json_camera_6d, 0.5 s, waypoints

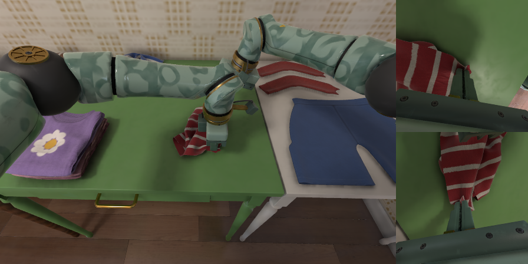R 82 -105 592, -31 61 73, -95 -20 -24, 2. L 46 39 533, 0 64 77, -4 77 -64, 2. Base. Head 0 50. Camera 1247, 0 -64 -77
{"right": {"position": [0.082, -0.105, 0.592], "rotation": [0.001, 0.764, -0.646, -0.952, -0.197, -0.235], "gripper": 0.002}, "left": {"position": [0.046, 0.039, 0.533], "rotation": [0.999, 0.031, -0.029, -0.042, 0.770, -0.637], "gripper": 0.002}, "base": [0.000, 0.000, 0.000], "head": [0.001, 0.873]}

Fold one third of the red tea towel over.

{"right": {"position": [0.102, -0.122, 0.568], "rotation": [-0.003, 0.768, -0.640, -0.953, -0.196, -0.231], "gripper": 0.000}, "left": {"position": [0.036, -0.001, 0.488], "rotation": [0.974, 0.134, -0.180, -0.218, 0.757, -0.616], "gripper": 0.000}, "base": [0.000, 0.000, 0.000], "head": [0.001, 0.872]}
